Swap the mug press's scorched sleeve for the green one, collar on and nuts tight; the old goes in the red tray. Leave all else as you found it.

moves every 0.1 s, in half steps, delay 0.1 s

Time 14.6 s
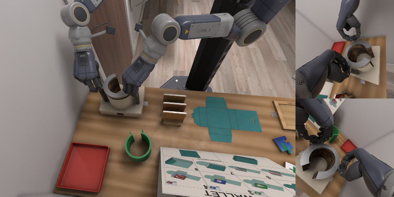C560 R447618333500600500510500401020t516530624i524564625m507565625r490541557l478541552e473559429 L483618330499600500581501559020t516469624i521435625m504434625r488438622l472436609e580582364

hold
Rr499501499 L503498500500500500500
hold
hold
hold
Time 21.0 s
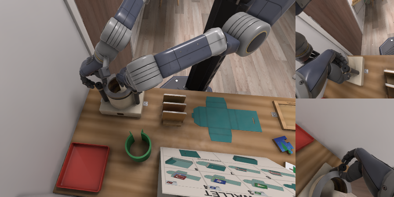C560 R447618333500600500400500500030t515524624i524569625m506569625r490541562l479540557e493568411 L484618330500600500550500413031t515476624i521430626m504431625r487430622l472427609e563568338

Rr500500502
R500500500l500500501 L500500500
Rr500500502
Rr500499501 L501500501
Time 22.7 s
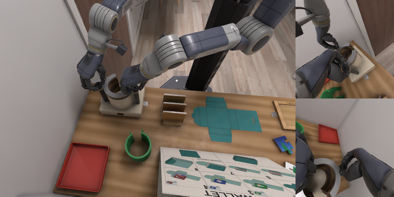C560 R447618333500600501438501421019t517531624i523564624m506565624r490540561l479540555e490572427 L484618330500600501599500485020t514469623i521435625m504434625r488438622l473436610e578580351

R499498501499412499500t499518494i499493499m500492498r500501497l500500498 L497498500500416500500t502492498i499506499m501503499e505508558
R499498501499420499500t499515495i499495499m500494498l500500498 L499500501499422499500t501495498i499504499m500502499
R499498501499432499500t498512497i499496499m500495499r500501498l500501498 L499500501497432500500t501497499i500503499m500501499
R499498501499454499500t498509498i500497499m500496499r500501498 L500500500497456500500t501498500i500502500m500501500
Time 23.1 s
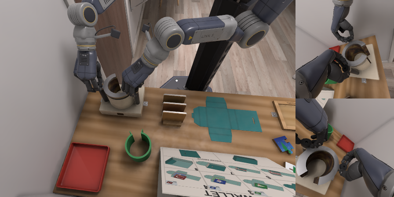C560 R447618334500600501496501400020t517530624i523565625m506566624r490541558l479540553e481566429 L483618330500600500589500545022t515471624i521434625m504434625r488439622l473437610e581582361

Rt497507498i500498499m500497499 L501498499500482500500t502495499i500503499
R500498500500496500500t497506498m500498499l500501499 Lt502490498i499505499m500502500
Rt497506498r499501499 Lt502491498
Rm500497499 Lt501492498r500501500l500501500
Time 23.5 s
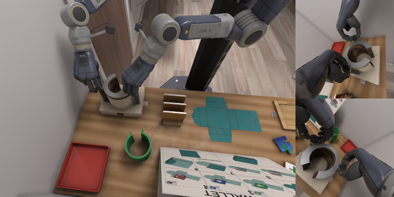C560 R447618334500600500511500401021t516529624i524565625m506566625r490542556l478542551e478563427 L483618330500600500582500557022t515471624i521435625m504435625r488439622l473437610e580582363

R500498500500514500500t499503500i500499500m500498500r500501500 L501500501499514499500t500497500i500502500m500501500
R500498500500534500500t501500500i500501500m500500501r501499501l500499501 L503500500500532500500t500501500i501500500m500499500r500499500l500499500
R501498501500556500500t500498500i500502500m500502500e534534513 L503500500500554500500t500502500i500498500m500498500r500497500l500497500
R503500500501574501500t500498500i500503500m500503500 L503500500500574500500t499503500i500497500m500496500r500496500l500496500e500498462
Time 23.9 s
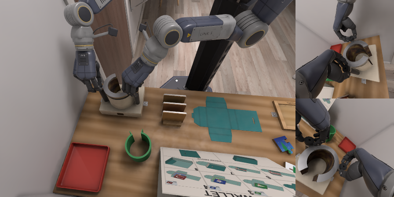C560 R447618334500600500493500400023t516528624i524567625m506566625r490542557l478541551e480565428 L483618330500600500591500542023t516472624i521434626m504434625r488439622l473437610e581582362

R503500500501584501500e547532495 L503498500500582500500t499503500i500497500l500497500
R503498497500588500500m500501500e558532474 L504498499501586501500i500498500r500498500l500498500
R503498497500590500500i500499500e564528454 L503498500501588501500r500494500l500494500
R503500500501594501500e553512442 L504498499500592500500t500501500
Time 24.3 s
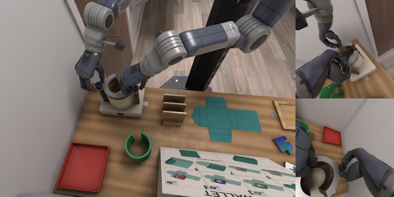C560 R447618333501600500428501431028t516526625i524569625m506569625r491541557l478541552e494575425 L483618330500600500596500472030t515475624i521431626m504431625r487434622l473432610e576579352

R504500502503598503500 L504498499500598500500
R503500500501592501500t501501499i500499500 L503498500501590501500
R501498499501578501500 L503498500503576500500
R503496500501550501500 L503498500500550500500
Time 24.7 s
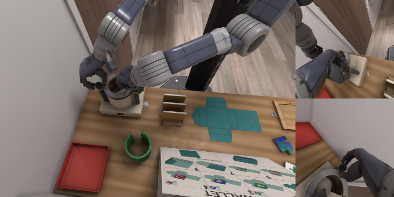C560 R447618333501600499401500485028t516525624i524567625m506569625r491541557l478541552e498573415 L484618330500600500563500422030t515475624i521431626m504431625r487430622l473428610e567572343

hold
Rt501502500
hold
Rt501502500
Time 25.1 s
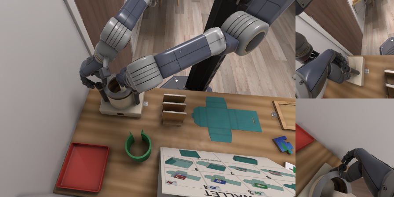C560 R447618333500600500400500500027t517526624i524567625m506569625r491541557l478541552e498570409 L484618330500600500550500413030t515476624i521431626m504431625r487430622l473428610e562568339

hold
Rt499500500m501499500r499499509l501498508 Lt500498500i500502500m500502500r500504500l500504500
R501500501t499513497i499495499m500494498r499499508l501498507 L501498501500498500500t501486497i500507498m500504499
R501500501500492500500t501529490i498487497m500486495r499500504l501499503 L501498501500492500500t500496500i500504500m500504500
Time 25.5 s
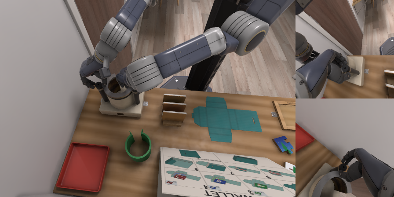C560 R447618333500600500400500499026t516526624i524567625m506568625r490540561l479539556e498570409 L484618329500600500550500414028t515475624i521432625m504431625r487432622l472430610e562568339

R501498501500474500500t505543479i497480493m499480491r500500497l501501498 L501500501500474500500t501486496i500508498m500504498r500504500l500504500
R500498503500452500500t504537483i498484494m499485493r500500497 L500498503500454500500t503476491i499513496m501506497r500504500l500504500
R498498504500426500500t502530488i498486496m499487495r500500497l501501498 L500500503500432500500t503474490i499515495m501506497
R498498504500408500500t501525491i498489497m500489496r500500497l500500498e489518559 L498500504500416500500t503478492i499513496r500502500l500502500
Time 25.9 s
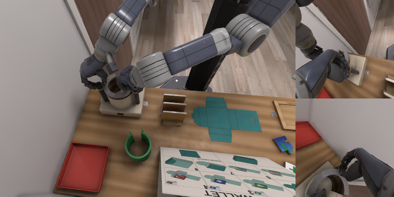C560 R447618333500600501404501472018t517531623i524564624m505564624r490540561l479540556e499573414 L484618329500600500571500430020t515469623i521434625m504434624r488437622l472435610e566572342

R500498503500404500500t500520494i498492498m501492498l500500498 L498498504499412499500t502480493m500506499r500502500
R500498503499406499500t499513496i499495498m501495498r500501497l500500498e472496537 L498498504499416499500t502482494i499511497m500505499
R500500503497408500500t499508498i499496499m500497499r500501497l500501498 L499500501499418501500t502485496i499509498
R500500503497410500500t499505498i500498499m500498499l500501498 L499500501499418501500t502488497i499507498m500503499
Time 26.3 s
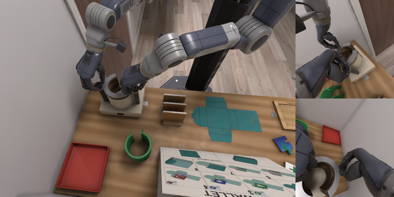C560 R447618333500600501446501416020t516530624i523565625m506565624r490541558l479540553e495575425 L484618330501600500599499488020t515469623i522435625m504434625r488439622l472436610e578580353

R500498503499414499500t498504499i500498500m500499500r500501499 L499498501499422501500t502492498i499505499m500502500
R499498501499424499500m500497500 L497500500500428500500t502495499i499504499m500501500e498504527
R499498501497442500500t499509498i499495499m500495499r500501500 L499500499500444500500t502496499i500503499
R501498501497470500500t499513496i499493498m500493498 L500498500497472500500t501497500i500502500m501500500
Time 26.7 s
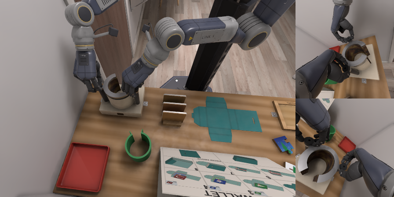C560 R447618333500600500507500400021t516529624i524565625m506566625r490542557l478541552e485568424 L483618330499600501588500547022t515471624i521435625m504434625r488439622l472436610e582582360

Rt499512497i499494498m500495498l500501500 L500500500499492499500t501497500i500501500m500499500
R500498500t499511497i499494498m500494498r499501499 Lt501497499
Rt499510498i499494499 L503500500t501497499
Rt498509498i499495499m500495499l500500499 Lt501498499i499500500
R501498501501506501500t499506498i500497499m500497499 L503500500500508500500t501499500i499500500
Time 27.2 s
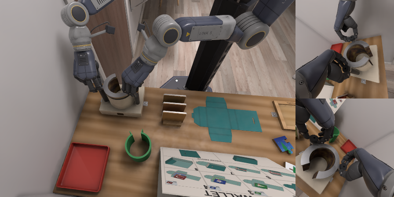C560 R447618333500600500510500401020t516530624i524565625m506565625r490543556l478542551e484567423 L483618330500600500587500550023t515472624i521434625m504434625r488439622l472436610e581582361

R501500501501524501500t500501500i500499500m500499500l501500500 L503500500500526500500t500500501i500501500
R500500500500548500500t500499500i500501500m500501500l500500501 L503500500500546500500t500501500i501499500m500499500r500499500l500499500
R501498499500574500500t500498500i500503500m500503500r500500501e559538499 L503500500500568500500t499503500i501498500m500497500r500497500l500497500
R504498499500592500500t500498500e586542478 L503500500500584500500t500504500i500497500m500497500r500496500l500496500
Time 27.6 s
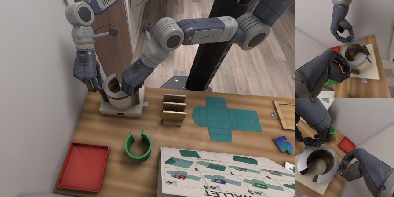C560 R447618333500600500491500400022t516528624i524566625m506566625r489543556l478542551e487570425 L483618330500600500595500532025t516473625i521434626m504433625r488439622l472436610e582582359

R504500499501598501500e588532462 L503498500501590501500
R503500500501602501500e578514449 L503498500501594501500t500502500r500493500l500494500
R503500500501602501500e563498439 L504498499501594501500
R503500500501600501500 L501496499501592501500
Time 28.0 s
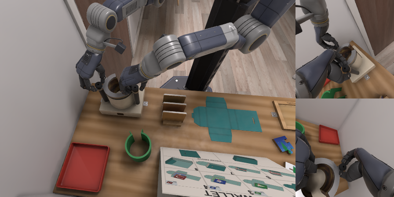C560 R447618333501600500426500433027t515526624i524568625m506568625r490543557l477542552e505577418 L484619330500600500594500466031t515476625i521431626m504430625r487434622l472431610e575579351

R504500499501590501500t501501499 L501496501500584500500t500499500
R503498500501574501500 L501496501500570500500
R503496500501542501500 L503498500500542500500
R503496500501514501500 L503498500500514500500
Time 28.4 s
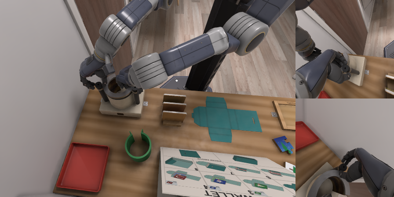C560 R447618333500600499400500497028t516525624i524568625m506568625r490543557l477542552e510572405 L483618329500600500553500415031t515476625i521431626m504430625r487430622l472428610e562568339

L503498503500502500500
R503498503501500499500t501502500
Rt501502500
R501500501t499501500i500498500m500497500r501497509l501497508 Lt499496500i500504500m500503500r500504500l500503500
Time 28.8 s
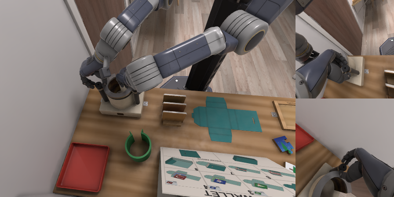C560 R447618333500600500400500500027t516526624i524568625m506568625r490543557l477542552e509572404 L484618330500600500550500413031t516476625i521431626m504430625r487430622l472428610e562568339

R501500501500498500500t499503500i499499500m500498500 L501498501500498500500t500494499i500503499m500501500r500505500l500505500
R501500501500494500500t500517495i498492498m500492497r500499505l501498505 L501498501500494500500t501482495i500510498m500505499
R501498501500480500500t503533487i498485495m500485493r500501498l501501498 L501500501500480500500t500498500i500502500m500501500r500504500l500505500
R500498503500462500500t504537483i498483494m500484492r500500497l501501497 L500498503500462500500t501492498i500506499m500502499r500504500l500504500
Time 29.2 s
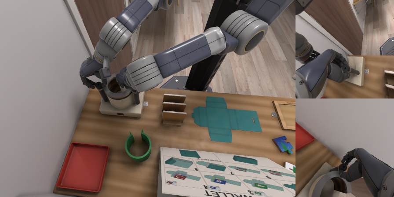C560 R447618333500600501400500496021t516529623i523564624m506565624r490540564l478539559e510573406 L484618329500600500554500416022t515470624i521434625m504433625r488434622l472432610e563569340

R500498503499434499500t502528489i499488496m500488495r500500497 L501498504500434500500t502485496i499510497m500503499
R500498503497410500500i498487496m499487495r500500497l500500498 L500500503499410499500t502483495
R499496501499400501500t502524491i498489497m499489496l500500498e471514554 L498500504499400499500i499510497m501504499r500502500l500502500
R499496501499398501500t501520493i498491497m499491497r500500497l500501498e440500553 L498500504499398501500t502487496i499508498m501503499
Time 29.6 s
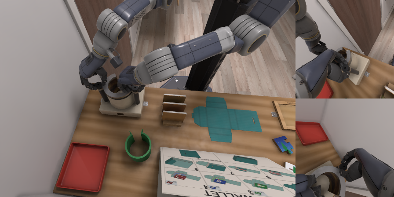C560 R447618333501600501417501444019t516530623i524564624m506564624r490541560l479540555e507577416 L484618330501600500590499457021t515470624i521435625m504434624r488438622l472436610e575578351

R500498503497402500500t500513496i499494498m500494498r500501497l500501498e435490539 L497500503499402501500t502489497i499507498e536522554
R500498503499404499500t499509498i499496499m500496499l500501498 L496498501500406500500t502491498i499506499m500502500e513512559
R500498503499412499500t499506499i500497500m501497500l500501498 L499498501500412500500t502491498m500501500e500504552
R501498501497424500500m501497499r499501498l500501498 L500500500497424500500t502492498i500505499
